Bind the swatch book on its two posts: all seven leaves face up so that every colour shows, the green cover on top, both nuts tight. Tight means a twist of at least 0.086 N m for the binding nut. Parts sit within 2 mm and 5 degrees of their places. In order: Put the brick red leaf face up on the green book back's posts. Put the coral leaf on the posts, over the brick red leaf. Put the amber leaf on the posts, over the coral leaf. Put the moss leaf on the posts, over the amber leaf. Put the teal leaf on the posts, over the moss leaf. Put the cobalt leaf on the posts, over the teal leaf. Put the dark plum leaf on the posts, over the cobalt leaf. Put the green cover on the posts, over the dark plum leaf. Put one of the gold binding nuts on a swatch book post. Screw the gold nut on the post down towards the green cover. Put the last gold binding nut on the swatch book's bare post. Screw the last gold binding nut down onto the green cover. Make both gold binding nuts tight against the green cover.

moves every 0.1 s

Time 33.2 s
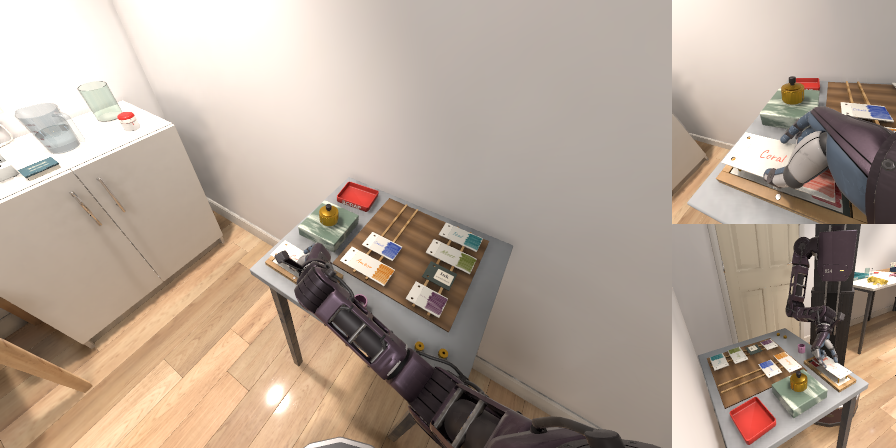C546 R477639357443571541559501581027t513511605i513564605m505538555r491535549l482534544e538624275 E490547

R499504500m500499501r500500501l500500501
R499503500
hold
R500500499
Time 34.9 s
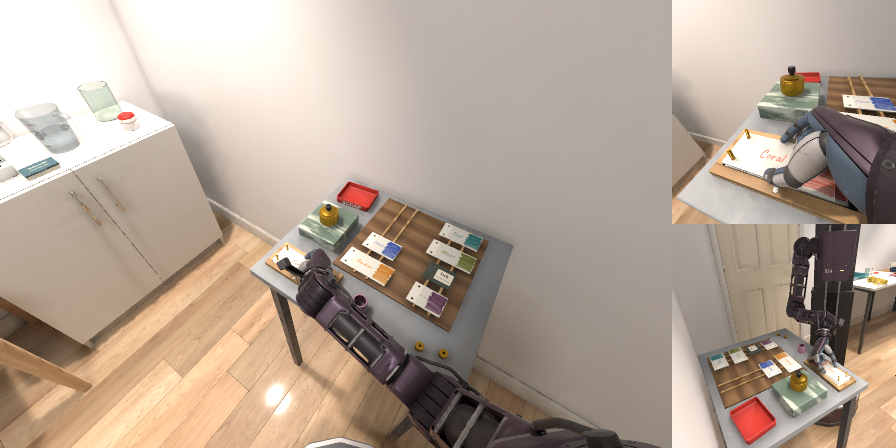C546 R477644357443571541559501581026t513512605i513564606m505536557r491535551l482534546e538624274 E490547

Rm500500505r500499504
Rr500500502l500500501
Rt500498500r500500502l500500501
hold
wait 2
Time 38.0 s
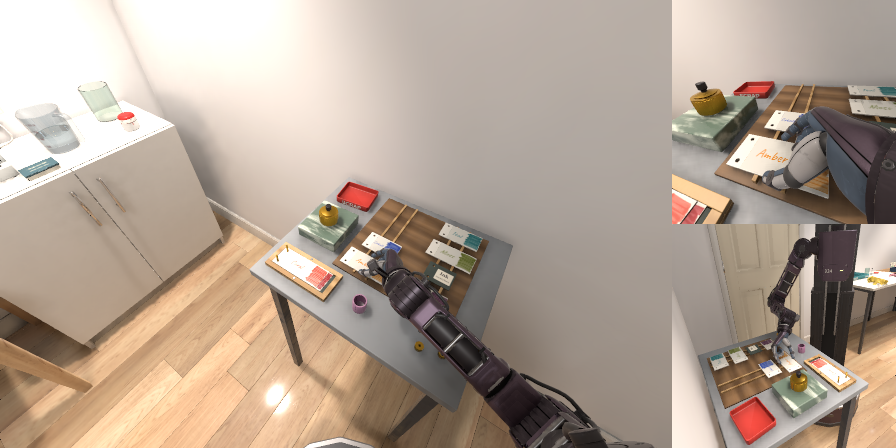C546 R519645356442570542559500581031t513509605i513569606m505536563r491534556l482533550e571619264 E490547

Ri500495500
Rt499504500i499495500
R499501500t499504500i499495500
Rt499504500i499494500
Rt499499500i500494500
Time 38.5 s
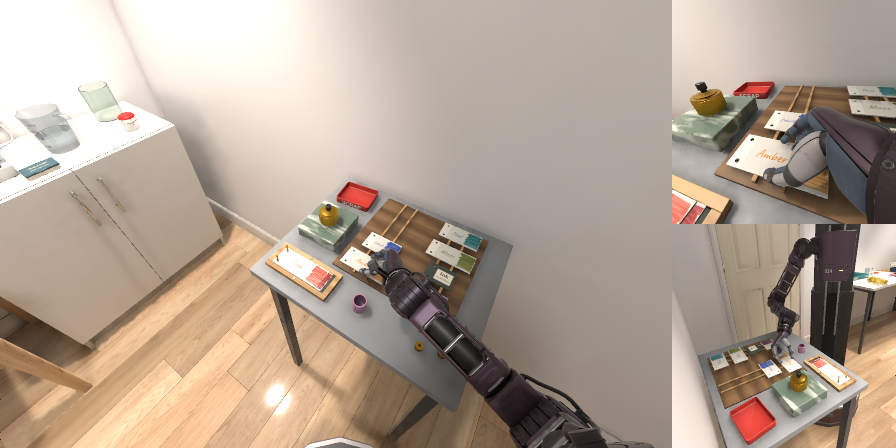C546 R519645357442570543559500581026t513512605i513564606m505536563r491534556l482533550e571619264 E490547

Rt499501499i500497499
Rt500507499i501493498m500500499r500500499l500500499
Rt500512498i501489497m500500497r500500497l500500498
Rt500514498i501486497l501500498
Rm500500497l501500498
Rm500500497r500500498l501501498
Rr500500498
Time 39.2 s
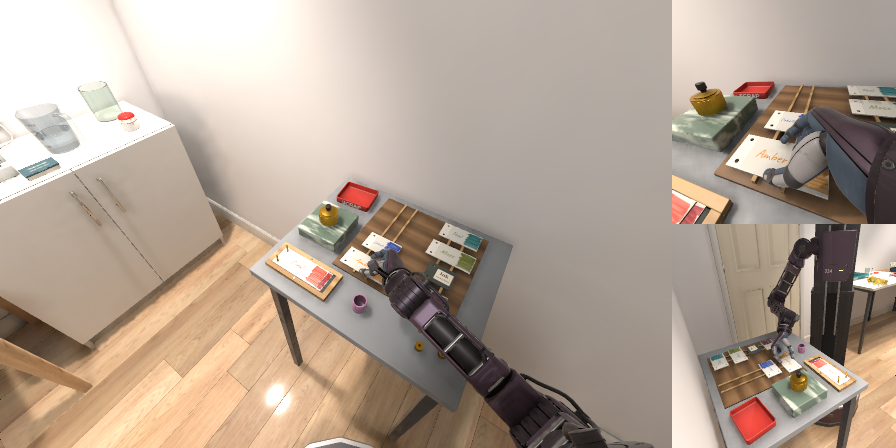C546 R519645357442570543559500581026t513511604i513564605m505537558r492534552l482534547e571619264 E490547

hold
R499499499m500500497r500500498l500500498
R499492499e506496503
R497483498t500512499i501488498r500500498l500500498
R489477492500499499500t500508499i501492499m500500498r500500498l500500498
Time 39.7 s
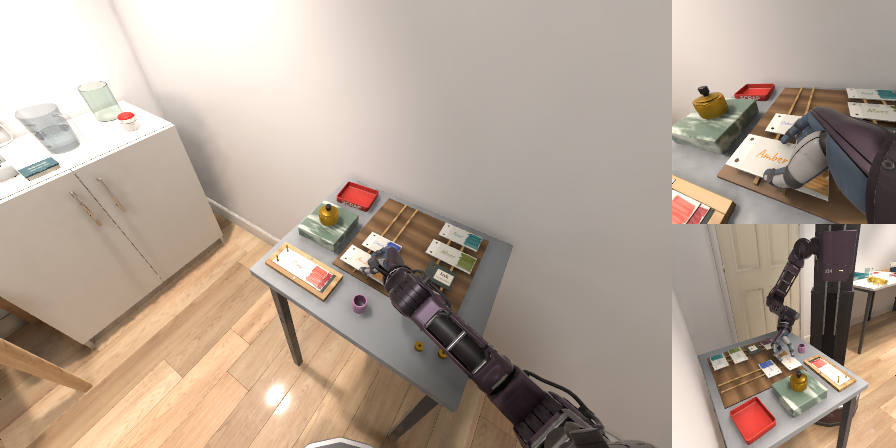C546 R519641356442570542559500581026t513511604i512564605m505537555r492534550l482534545e572618265 E490547

R479477484499499498500t500507499i501493499m500501499r500501499l500501499
R466486482499499498500m500501500
R456495485499499498500m500500501l500500501e469512505
R452500495e462511511
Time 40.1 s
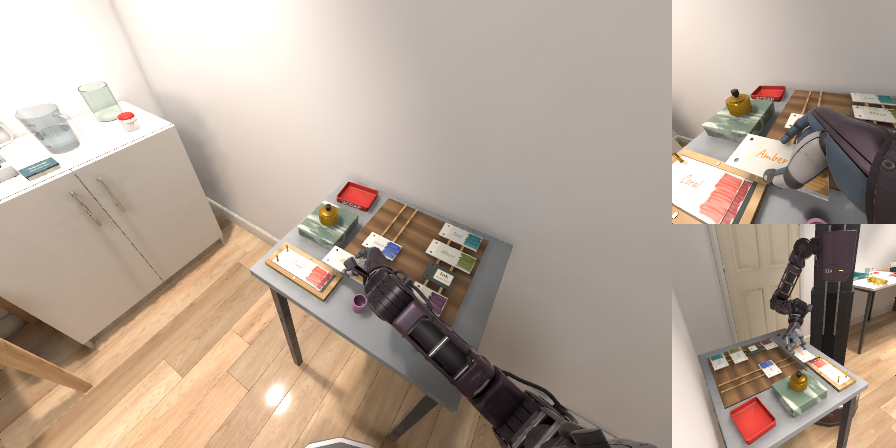C546 R506635350444572541558499581027t513511604i513564605m505537555r492534549l482535544e564621267 E490547

R451501504499500499500t500507500m500500501e458509515
R455501508m500500501e460505515
R461501508
R472501506
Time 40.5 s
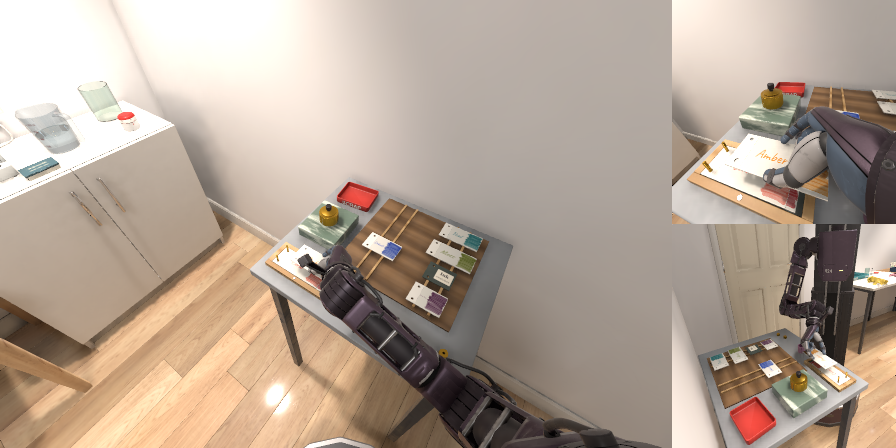C546 R487636352444573540558500581027t513511605i513563605m505537556r492535549l482534545e547624273 E490547

R482500504
R491500501
hold
hold
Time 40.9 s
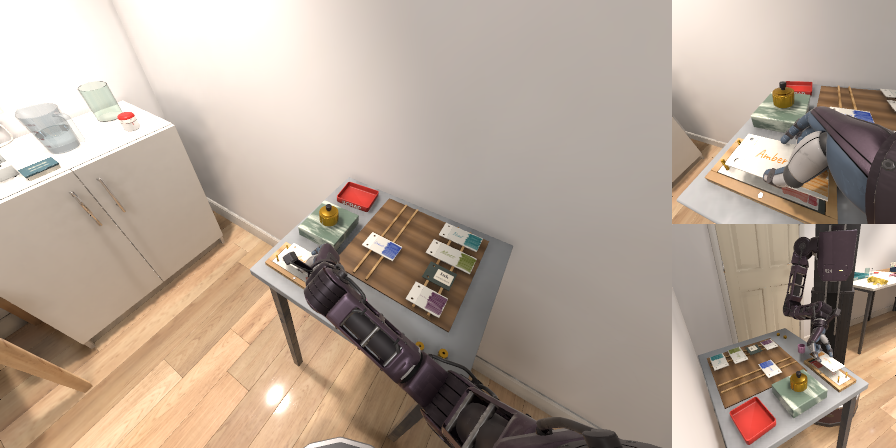C546 R482636354444573540558500581027t513511605i513563605m505537556r492535549l482534545e543624274 E490547

hold
R495501503
R489502506
R487502507500500501500
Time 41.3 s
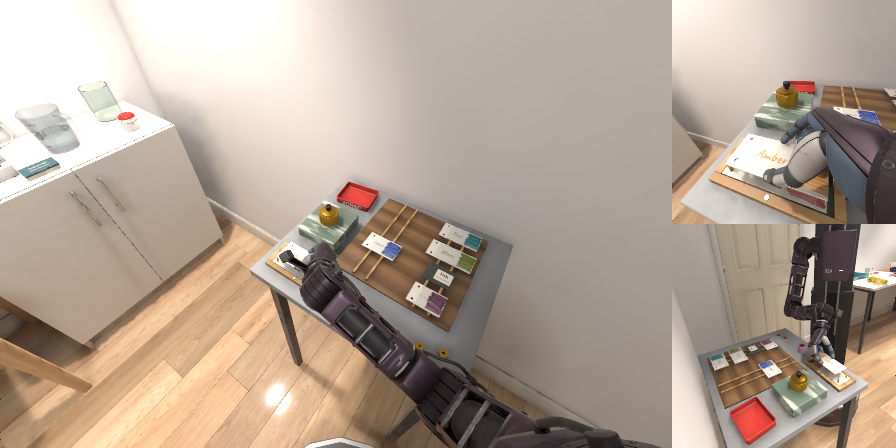C546 R479637355444573540558500581027t513511605i513563605m505537556r492535549l482534545e541624275 E490547

R487502506
R491501505
R494501503
R497502501
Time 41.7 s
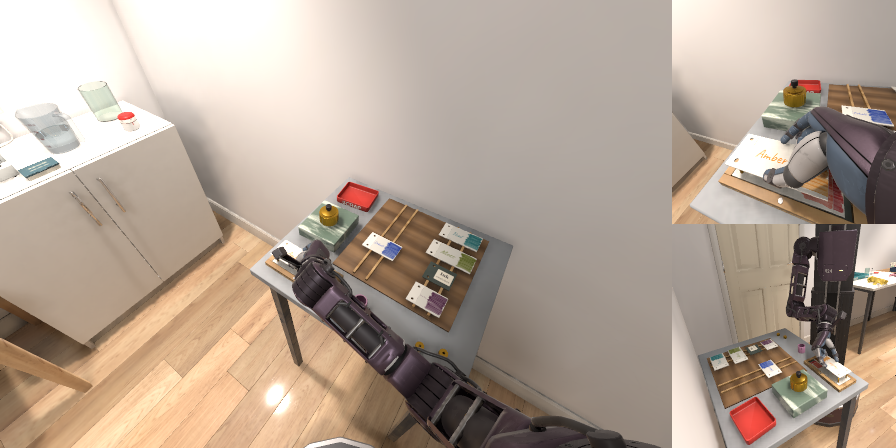C546 R476637357444572540558500581027t513511605i513563605m505537556r492535549l482534545e537623277 E490547

R498502500
R499503499
R500504499
R500504499
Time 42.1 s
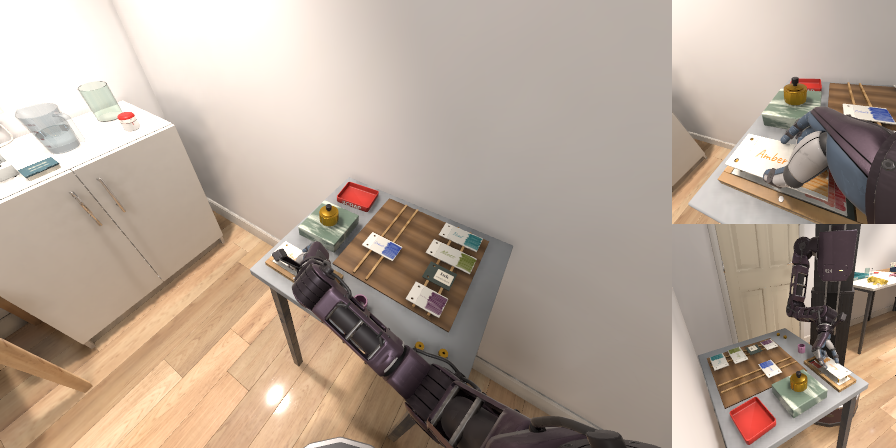C546 R476639357444572540558500581027t513511605i513563605m505537556r492535549l482534545e537623276 E490547

R500504500
hold
hold
hold
R499502499
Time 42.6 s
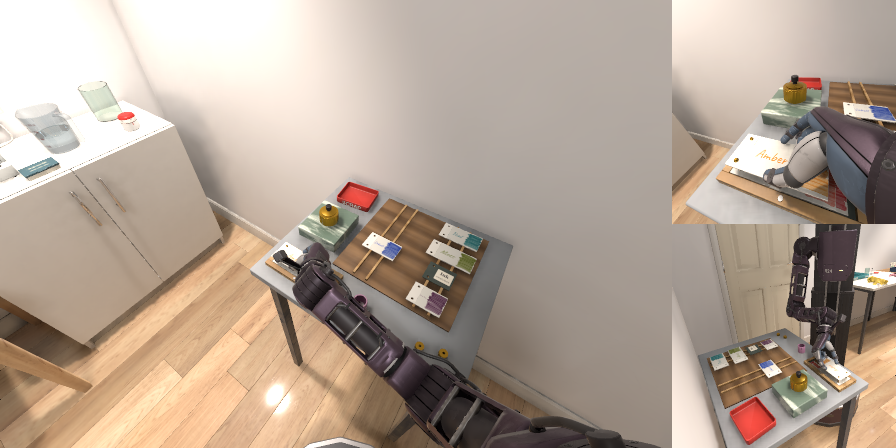C546 R476640358444572540558500581027t513511605i513563605m505537556r492535549l482534545e537623276 E490547

R499504499
R499505499
R499506499500500499500e502500501
R499506499
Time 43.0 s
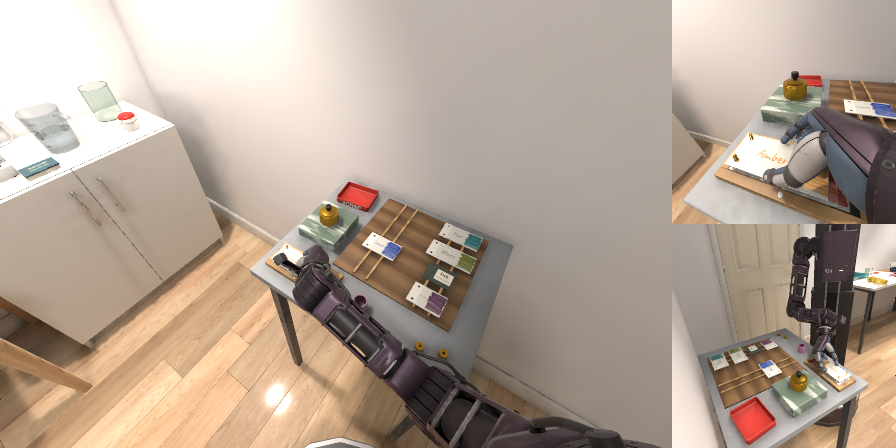C546 R476642357444573540558500581027t513511605i513563605m505537556r492535549l482534545e537623276 E490547

R500505500
R499504499
R499503499r500500501
Rt500504500i500497500m500500502l500500501
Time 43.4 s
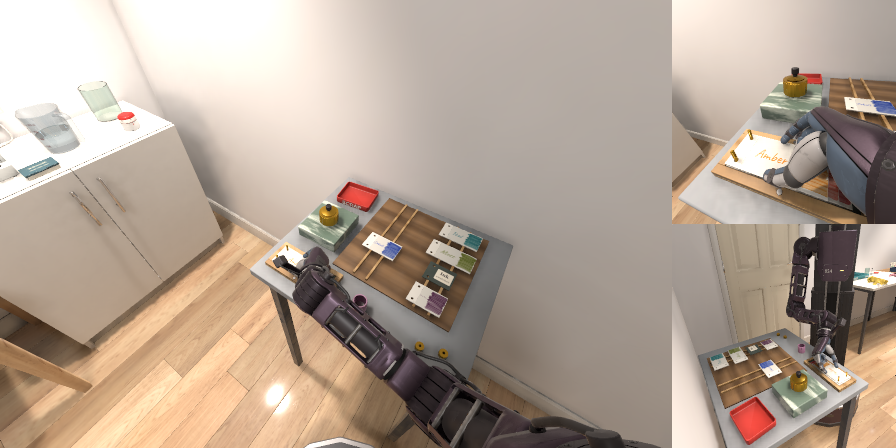C546 R476644357444573540558500581027t513511605i513563605m505537556r492535549l482534545e537623276 E490547

Rt500499500i500504500m500500504r500500502l500500502
Rt500495500i500509500m500500505r500498503l500500503
Rt500494500i500510500m500500505r500498503
Ri500507500r500499503
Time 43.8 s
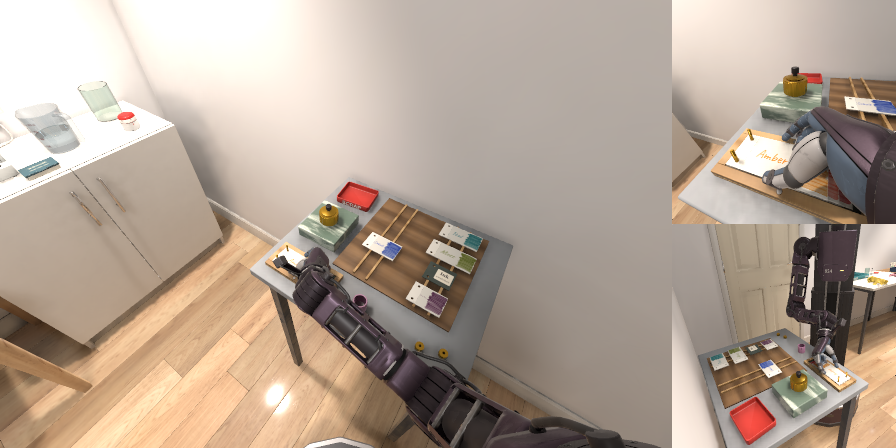C546 R476644357444573540558500581033t513508605i512571605m505537561r492533553l482534547e537623276 E490547

Rl500500501
Rr500501502l501499502
hold
Rl500500501
Rl500499501
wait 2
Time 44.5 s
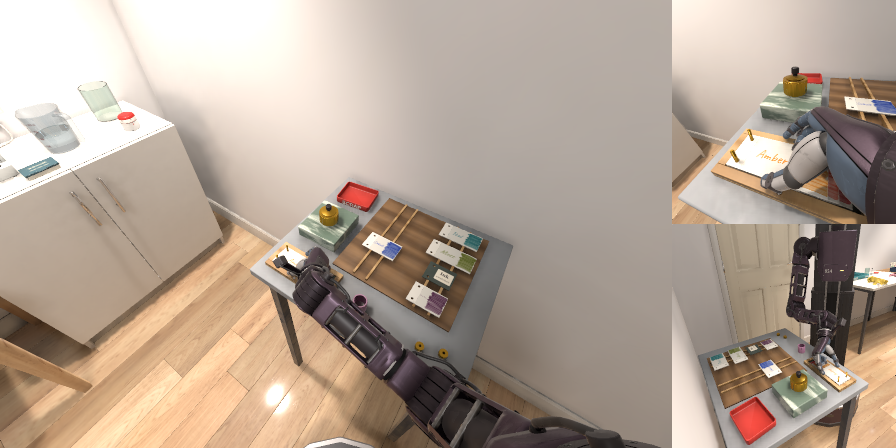C546 R476644357444573540558500581037t513505605i512573605m505537562r492534555l482533550e537623276 E490547

R500491500
R503482499
R515479497
R529481495501500501500
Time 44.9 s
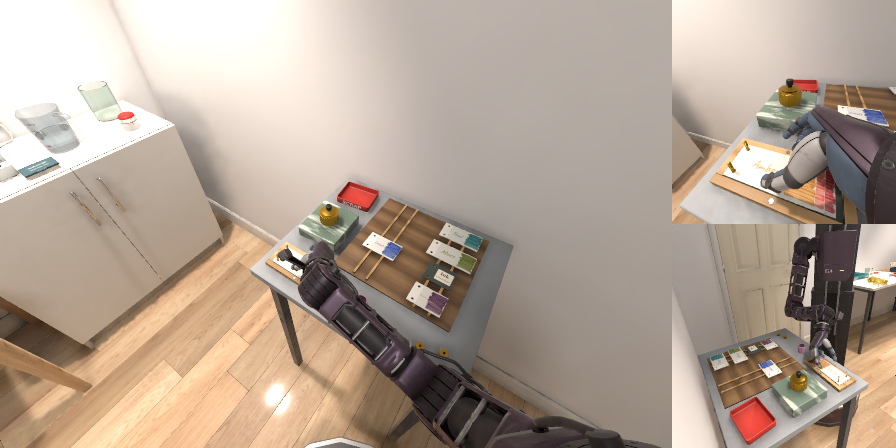C546 R479638357444573540558500581037t513505605i512573605m505537562r492534555l482532550e540623276 E490547

R541489494502501502500e538499491
R549496494502501502500e546497487
R550500496501500502500e546495486
R550501500501500502500e545491487
